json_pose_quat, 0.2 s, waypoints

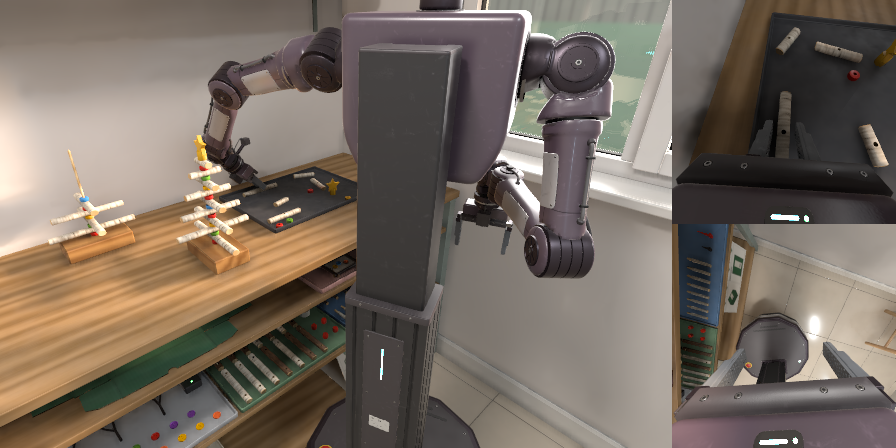R 307 -105 23, 0 0 -100, 0 -100 0, 110. L 397 678 34, 62 -25 -74, -37 -93 0, 31. Base. Camera -751 -184 611, 80 39 -47, 43 -90 -1
{"right": {"position": [0.307, -0.105, 0.023], "rotation": [0.001, 1.000, 0.000, -0.001], "gripper": 0.110}, "left": {"position": [0.397, 0.678, 0.034], "rotation": [0.068, 0.917, -0.177, 0.351], "gripper": 0.031}, "base": [0.000, 0.000, 0.000]}

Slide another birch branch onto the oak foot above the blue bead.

{"right": {"rotation": [0.000, 1.000, 0.000, -0.001]}, "left": {"position": [0.397, 0.678, 0.024], "rotation": [0.068, 0.917, -0.178, 0.351]}}
